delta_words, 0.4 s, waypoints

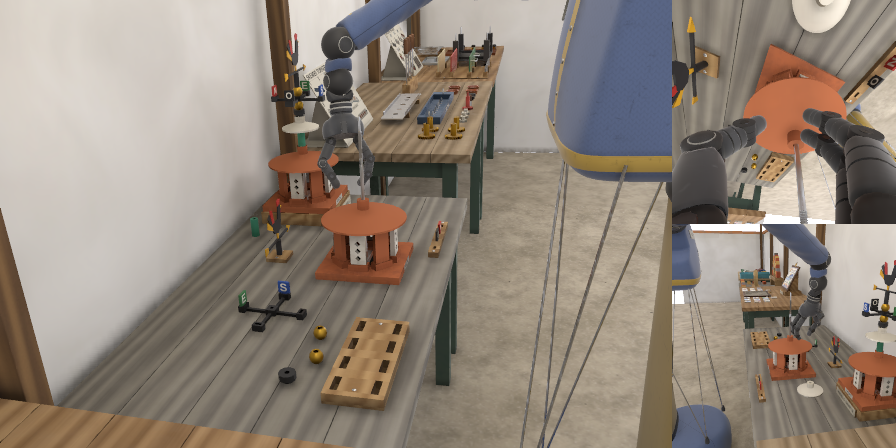R -2 568 1696, 5 95 -32, 100 -2 9, 46, tips 0 -35 176, 15 34 178, -15 34 178. Base. Camera 784, -2 38 93, 100 6 0

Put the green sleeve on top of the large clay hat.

R left 75 down 22 away 53 tipnear 1 cw 25 tipleft 2 close 1t500500500i500500500m500500500 B500500500
